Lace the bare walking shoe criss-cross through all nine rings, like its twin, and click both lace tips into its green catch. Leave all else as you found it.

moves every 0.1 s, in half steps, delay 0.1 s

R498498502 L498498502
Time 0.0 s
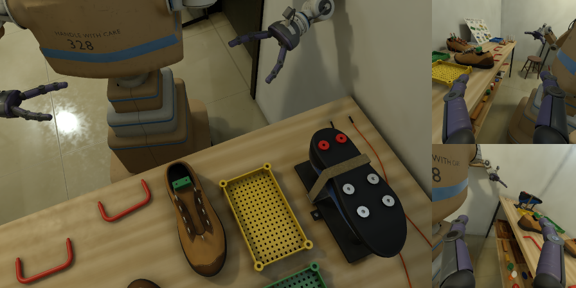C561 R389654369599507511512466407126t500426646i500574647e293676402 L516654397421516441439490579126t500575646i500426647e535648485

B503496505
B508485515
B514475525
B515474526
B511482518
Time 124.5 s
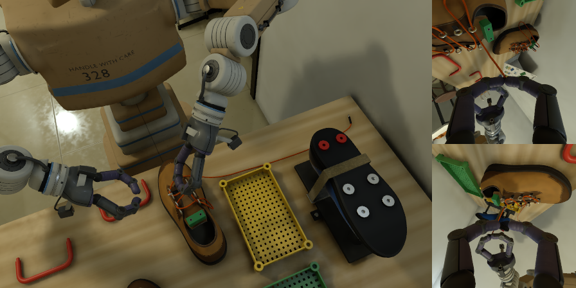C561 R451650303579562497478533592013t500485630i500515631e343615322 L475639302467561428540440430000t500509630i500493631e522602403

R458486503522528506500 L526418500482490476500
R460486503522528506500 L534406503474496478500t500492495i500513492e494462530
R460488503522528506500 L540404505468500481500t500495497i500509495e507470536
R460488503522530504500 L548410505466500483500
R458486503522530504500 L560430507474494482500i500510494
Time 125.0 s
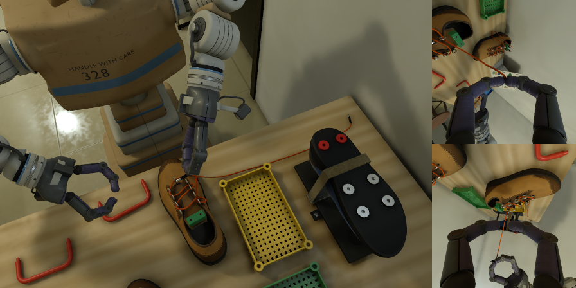C561 R439647302574566489505511599013t500485630i500515631e336614324 L486614302482546413528418450000t500510630i500493631e521593412

R460486503522528506500 L574468509490486482500i500509494
R466488503520524506500 L580498507500482482500
R482492502512514502500 L570518505504486482500
R494496502 L552526507502496476500
L528526506500510472500
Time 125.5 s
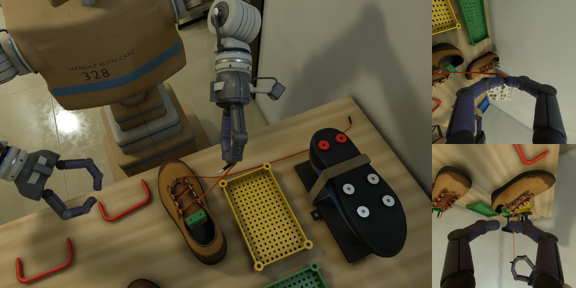C561 R433645302571569487519499598013t500485630i500515631e333612325 L503615303497547412519414453000t500510630i500493631e524592416

L512522506499518468500
L504520504499522468500
L500522504497522466500
L500522504497524468500
L502522504499524468500
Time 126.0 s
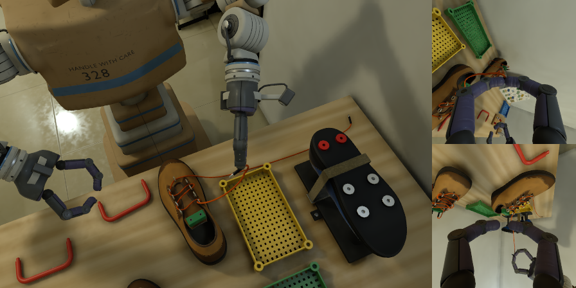C561 R433645302571569487518500598013t500485630i500515631e333612325 L504622304494548412482413454000t500510630i500493631e527594418

L502520504499524468500
L502522504497522468500
L500520504497524468500e502502500
L502522504497524466500
L502520504497524466500
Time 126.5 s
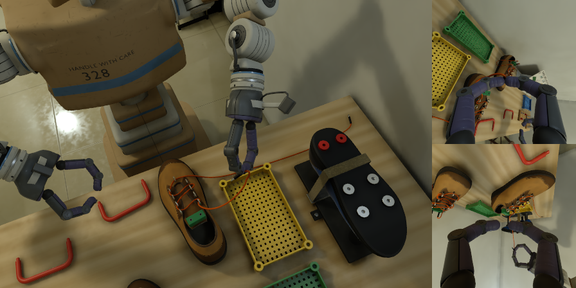C561 R433645302571569487518500598013t500485630i500515631e333612325 L505628304490549413452421461000t500510630i500493631e528594419

L502522504499522468500
L502520504499522468500
L500520502497524468500
L500520502497524466500
L500522502497524466500
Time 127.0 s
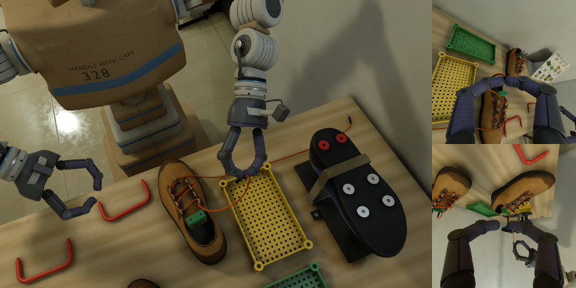C561 R433645302571569487518500598013t500485630i500515631e333612325 L505635304487552415422442476000t500510630i500493631e529595418

L494522500499522468500
L486526496499522468500
L476526490498520472500
R508498502 L468530487498520474500
R530500502 L460532483500520474500
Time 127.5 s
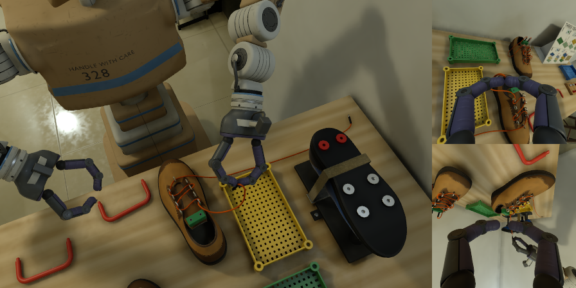C561 R434645302571569487518500598013t500485630i500515631e333612325 L500642301485555417407464493000t500510630i500493631e526596414

R550502503 L456532481500518472500e475512456
R560502503 L452532479498518474500e473514456
R562502503 L452532479498518474500
R560502501 L454530481498518474500
R560502501 L454532481498518474500
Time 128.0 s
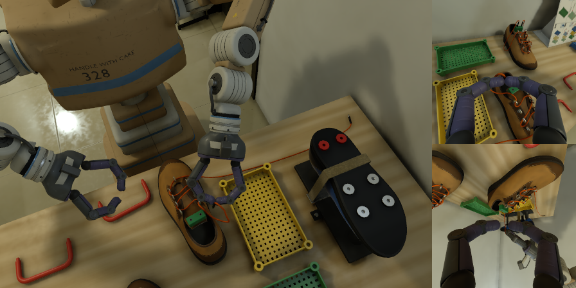C561 R448647302571570487518499598013t500485630i500515631e347610323 L489651296485557419401485507000t500510630i500493631e519597404

R558502501 L454532481498518474500
R550500503 L460526483500516478500e475522464
R528498504 L476512492
L492502500
L498496504498500500500
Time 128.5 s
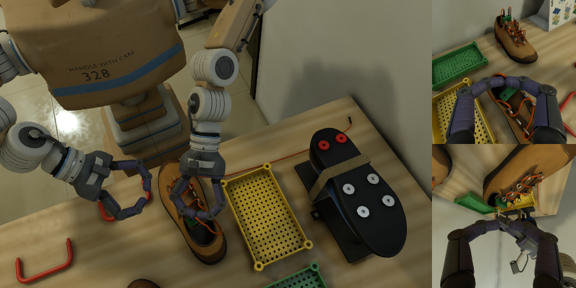C561 R458647302571569487518500598013t500485630i500515631e356610324 L482656292486559421402500518000t500510630i500493631e513600398

hold
R500498502
L500498502
L502500506t500493496i500511492
L504502520498502500500i500512492
L506506530496502500500t500492496i500513492
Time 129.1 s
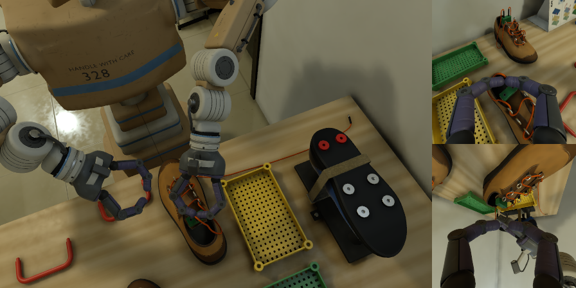C561 R458647302571569487518500598013t500485630i500515631e356610324 L482657294485558420402500518000t500510630i500493631e515600399

L506510528
L506512518498500500500
R498498502 L502512510
L500512504
L498510502
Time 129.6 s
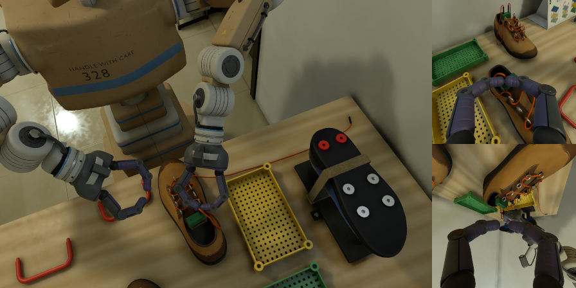C561 R458647302571569487518500598013t500485630i500515631e356610324 L483661297485557419402500519000t500509631i500493631e519601401

L500506502
L500504502t500491494i500514490
Lt500490492i500516488
Lt500488491i500519486
Lt500486490i500521484
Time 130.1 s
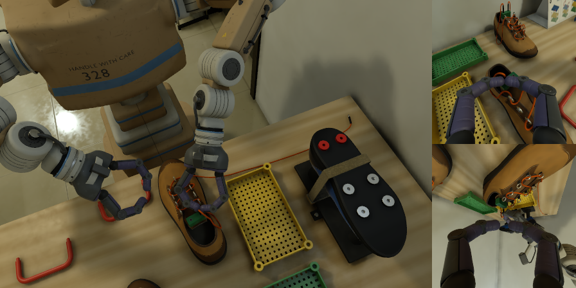C561 R458647302571569487518500598013t500485630i500515631e356610324 L483661297485557419402500519000t500509630i500493631e519601401

L500502504500500500500t500491494i500514491
Lt500499499i500503499
Lt500502500i500498500
Lt500504500i500496500
Lt500507501i500491500
Lt500504500i500493500
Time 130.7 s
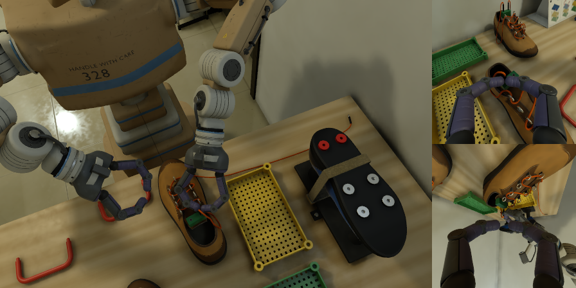C561 R458647302571569487518500598013t500485630i500515631e356610324 L483662297485557419402500519005t500512631i500491631e519602401

hold
hold
L500496504
L500492510
L500486512504500500500
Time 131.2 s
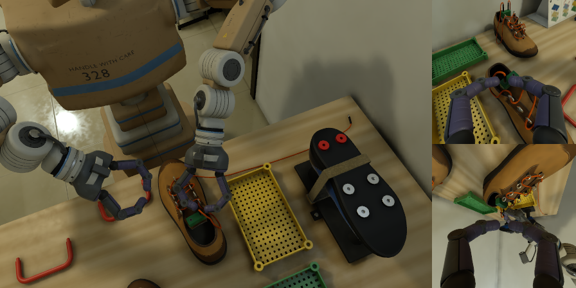C561 R458647302571569487518500598013t500485630i500515631e356610324 L483661298485557419402500519014t500515630i500485631e519601401

L500484510514500498500
L500482504524500494500
L498480502530500494500
L498482502528500496500
hold
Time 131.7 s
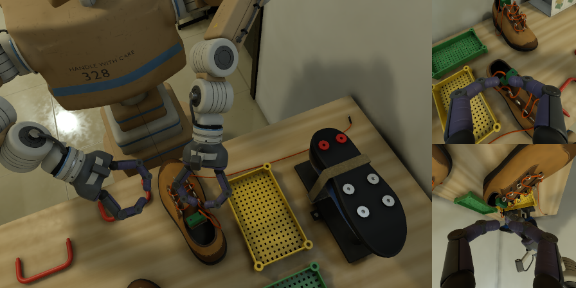C561 R458647302571569487518500598013t500485630i500515631e356610324 L483658299487572431402500519014t500515630i500485631e512596400

hold
hold
hold
L498500498500500498500
L496504492
L496506490
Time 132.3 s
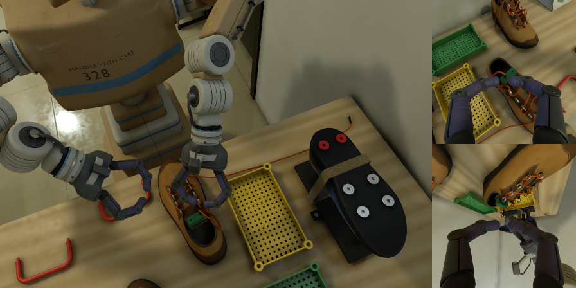C561 R458647302571569487518500598013t500485630i500515631e356610324 L483658299487573433402500519014t500515630i500485631e510596398

L498506490
hold
hold
hold
Lt500494500i500506500
hold
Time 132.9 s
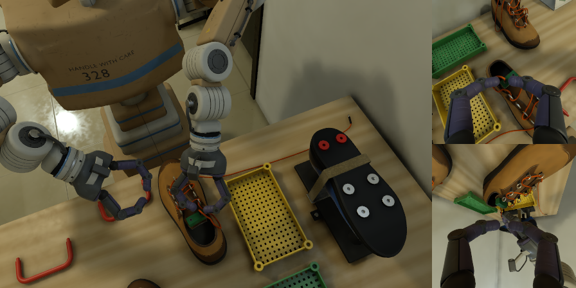C561 R458647302571569487518500598013t500485630i500515631e356610324 L483659297487573433402500519013t500515630i500485631e509597397

Lt500494500i500506500
Lt500496499i500506499
Lt500496499i500506499
Lt500496500i500503500
Lt500494496i500510494
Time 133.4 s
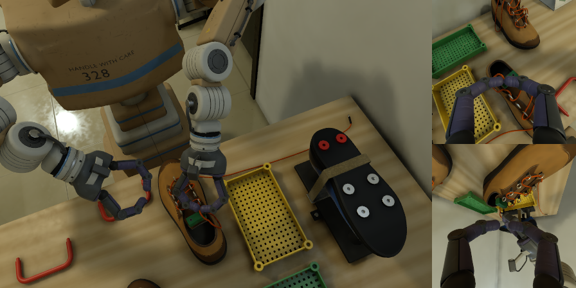C561 R458647302571569487518500598013t500485630i500515631e356610324 L483659297487573433402500519000t500508631i500492632e509597397

Lt500488491i500520486
Lt500483486i500527478
hold
hold
L498502502
L498504502
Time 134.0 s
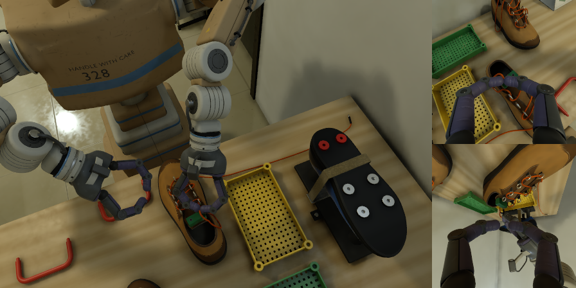C561 R458647302571569487518500598013t500485630i500515631e356610324 L483659297487573433402500519000t500508631i500492632e509597397

L498506502
L500506502
L500508502
L500508504
L500510504
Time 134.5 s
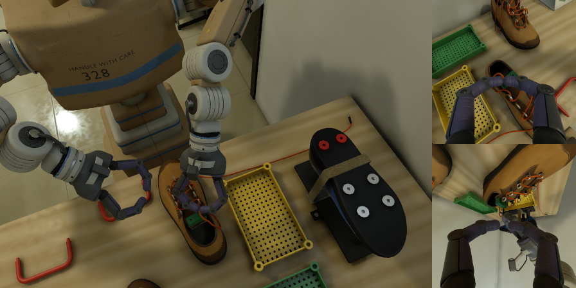C561 R458647302571569487518500598013t500485630i500515631e356610324 L483660297487573433402500519000t500508631i500492632e509598397

L500510502
L500512502
L500510502
L500510504
L500510504
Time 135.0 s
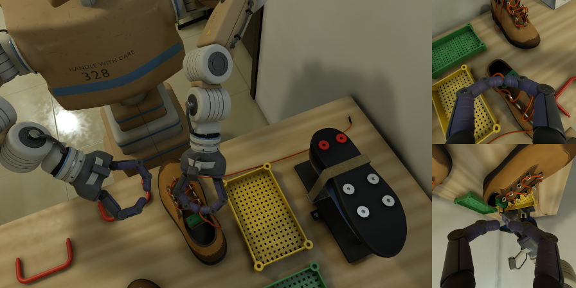C561 R458647302571569487518500598013t500485630i500515631e356610324 L483661297487573433402500519000t500508631i500492632e509598397

hold
hold
L500510504
L502512504
L502512504502498500500
hold
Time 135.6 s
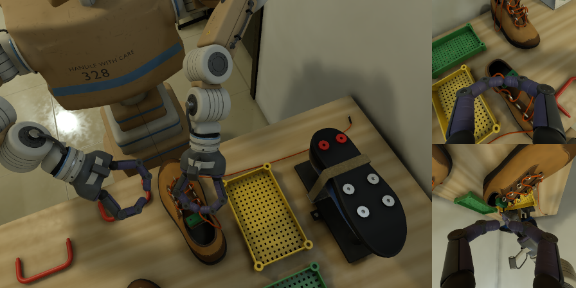C561 R458647302571569487518500598013t500485630i500515631e356610324 L483661297487573433402500519000t500508631i500492632e510598397

hold
L502508504502500500500
L502502502
L500498502
L498492502
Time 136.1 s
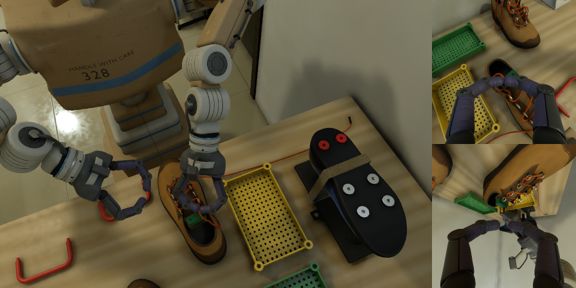C561 R458648302571569487518500598013t500485630i500515631e356610324 L483661297488573433402500518000t500508631i500492632e509598397

L498492502
hold
hold
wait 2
L500494502
hold
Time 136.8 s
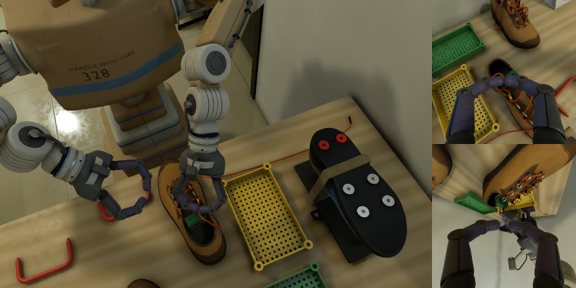C561 R458647302571569487518500598013t500485630i500515631e356610324 L482660297488574433402500518000t500508631i500492632e509598397

L500494502
hold
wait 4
L500502504
L500506504
hold
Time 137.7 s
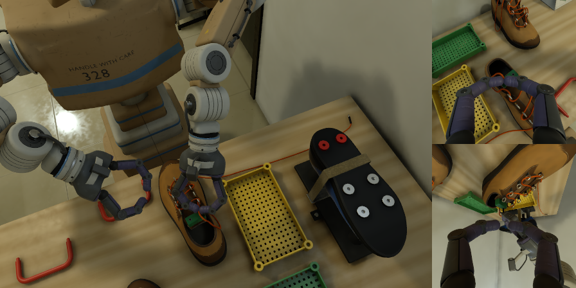C561 R458647302571569487518500598013t500485630i500515631e356610324 L483660297488573433402500518000t500508631i500492632e509598397

hold
hold
hold
hold
L500500502
hold
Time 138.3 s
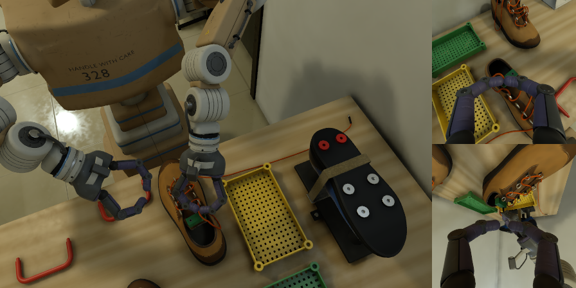C561 R458647302571569487518500598013t500485630i500515631e356610324 L482661297488573433402500518000t500508631i500492632e509598397

Lt500489490i500519485
Lt500501496i500503494
Lt500510500i500491498
Lt500512501i500488499
Lt500510501i500488502
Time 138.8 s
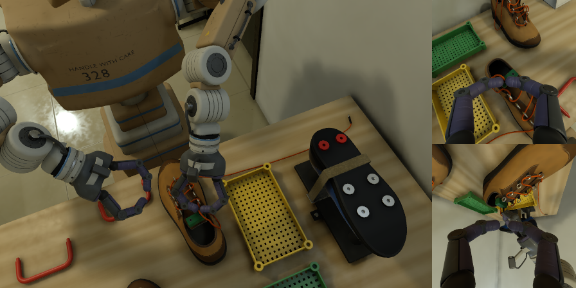C561 R458647302571569487518500598013t500485630i500515631e356610324 L482661297488574433402500518013t500516631i500486629e509598396

Lt500504499i500494501
Lt500500499i500499500
L500496504
L502486512i500501500
R500498506498498502500 L504472522
R504504518494488504500 L504466528
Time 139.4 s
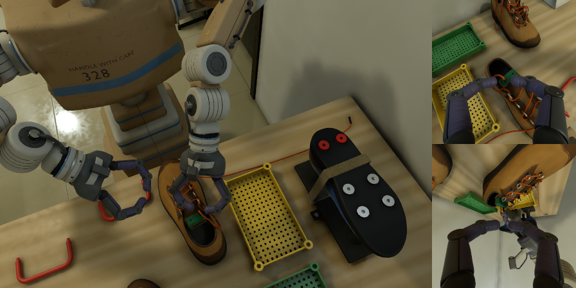C561 R458647302571570487518500598013t500485630i500515631e356610324 L483659299488573433402500518021t500519630i500482630e510596398

R511512532490478506500 L508466530502496504500
R513518538486472508500e516494504 L525474548506476518500
R513520540486472510500 L543480567511452534500
R513516540486472508500 L553484579511438542500
R513516540486472508500 L555488579513434544500
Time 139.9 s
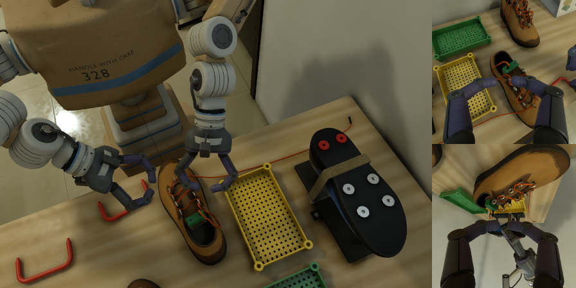C561 R461652311568573495495511599013t500485630i500515631e360608325 L490653312492575434402480490021t500519630i500482630e519592409

R511518540486472510500 L557492579513432546500
R511518540486472510500 L559498577513430548500e543502553
R511518540488472508500 L561502575511428548500e541506553
R511516538488472508500 L563508573511426548500e539512549
R511518538486472508500 L565514571511422550500e539520547
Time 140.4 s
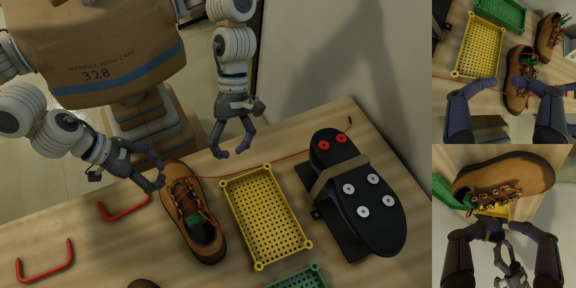C561 R464657320563578501472521594013t500485630i500515631e365607326 L504653330498578437436451441021t500519630i500482630e530593424

R511516536486472508500 L567520571511420550500
R506508524492482506500 L565524567509418550500
L567526565509414550500
L567528561507410552500
R496498500 L567528557507408550500e523526534
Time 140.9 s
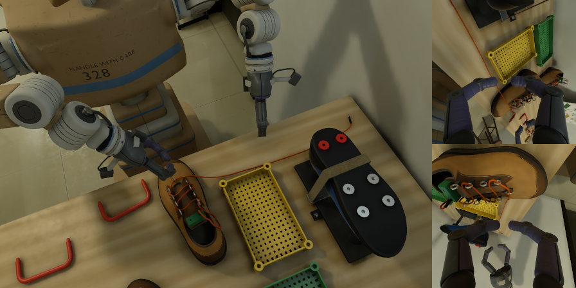C561 R466660326558581505457526586013t500485630i500515631e369606328 L524660349506583445525445420021t500519630i500482630e540601437

L565528553507406550500e516522528
L565526547505404550500e514522522
L561526539505404546500
R498498502 L563526535503402546500
L560526529503402544500
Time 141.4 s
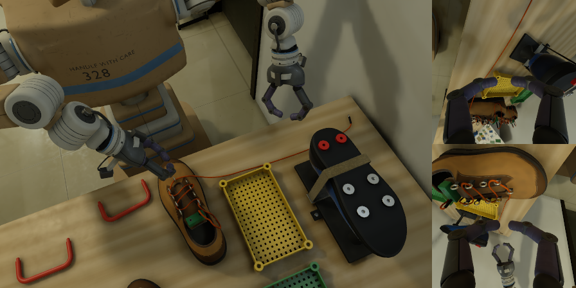C561 R466660326558581505457526586013t500485630i500515631e369606328 L541668360511589455593475472021t500519630i500482630e544608444

L560526525503402542500
L558526523503402540500e504510490
L556526521501402538500
L552524515501406534500
L550526511503406534500
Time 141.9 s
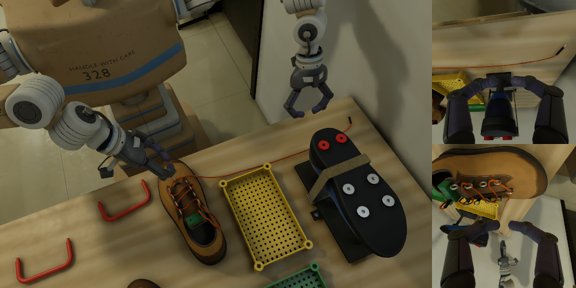C561 R466660326558581505457526586013t500485630i500515631e369606328 L555675366512593465588507547021t500519630i500482630e546612443

L544524503502410530500
L538522495500410528500e493500458
L532522489500414524500e487490452
L530520484502416524500
L528520482502416522500
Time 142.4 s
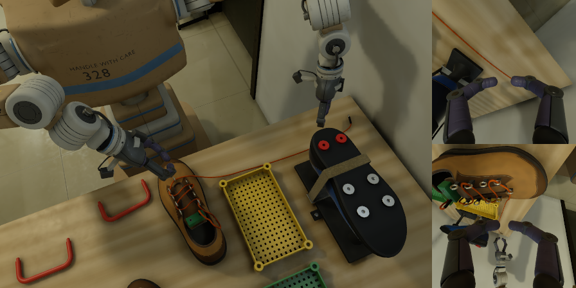C561 R466660326558581505457526586013t500485630i500515631e369606328 L566682365510596476524521595021t500519630i500482630e544612433

L526520482502420520500
L526522482502420520500
L524518482502428518500
L514510490502452510500
L502502496500482502500
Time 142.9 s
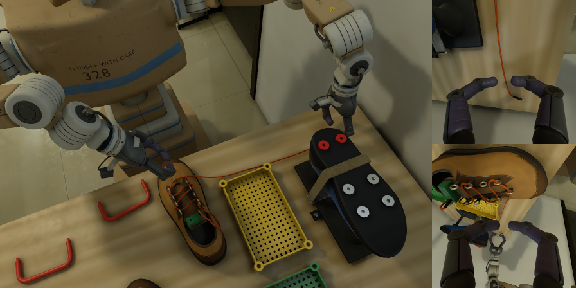C561 R466660326558581505457526586013t500485630i500515631e369606328 L573688361506599484456517588021t500519630i500482630e540616417

hold
hold
hold
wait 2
L494496502
hold
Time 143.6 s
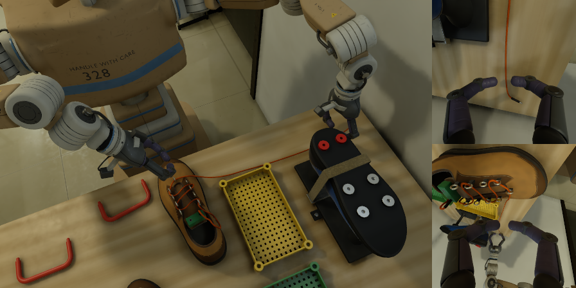C561 R466660326558581505457526586013t500485630i500515631e369606328 L573688360506599484453517587021t500519630i500482630e540617417

hold
hold
L496514502502500500500
L496532502504500502500
L496536500504498502500
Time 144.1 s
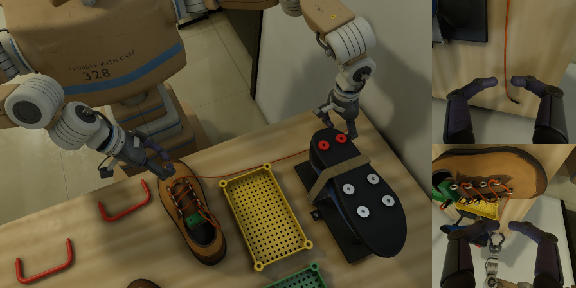C561 R466660326558581505457526586013t500485630i500515631e369606328 L573693360505599486453515587021t500519630i500482630e540618416

L496530500504498502500
L496522500502500500500
L498514500
L498506502
hold
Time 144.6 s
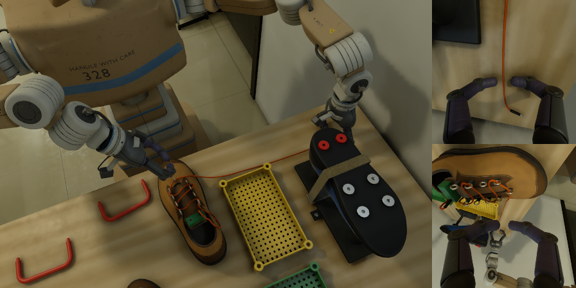C561 R466660326558581505457526586013t500485630i500515631e369606328 L573697360505599487452514587020t500519628i500482630e540621414

L498502502t500501502
hold
Lt500497502i500504500
hold
Lt500497501i500505500
Lt500498501i500505500
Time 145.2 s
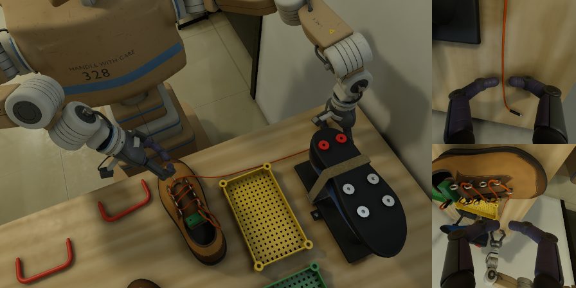C561 R466660326558581505457525586013t500485630i500515631e370606328 L573697360505599487452514587012t500515628i500486630e540621414

Li500505500
Lt500498502i500505501
Lt500498502i500505500
Lt500498502i500505500
Lt500497502i500505500
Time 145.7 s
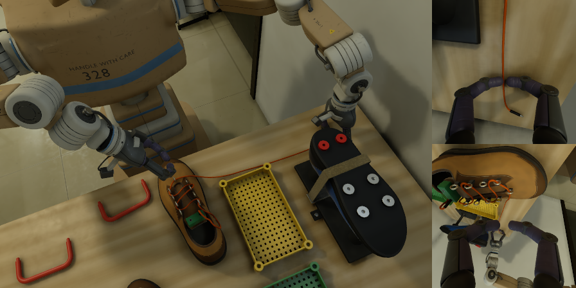C561 R466660326558581505457526586013t500485630i500515631e370606328 L573697360505599487452514587002t500511629i500493631e540621414

Lt500497501i500505500
Lt500497501i500505500
Lt500497501i500505500
Lt500501500i500502498
L496502502t500498499i500506496
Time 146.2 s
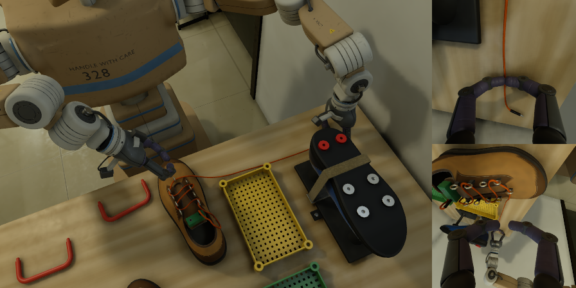C561 R466660326558581505457526586013t500485630i500515631e370606328 L573697360505599487453514587000t500509629i500495631e540621414

Lt500496498i500508495
hold
hold
hold
hold
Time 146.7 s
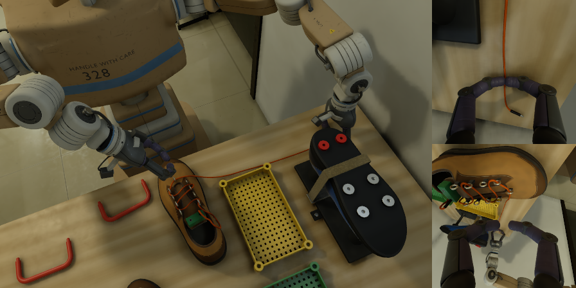C561 R466660326558581505457526586013t500485630i500515631e370606328 L573697360505599487453514587000t500509629i500495631e540621414

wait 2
L492494504
L484488508502502500500
L466486513504508500500
L448486515506516502500e498478508
L436490517508520502500e496474508
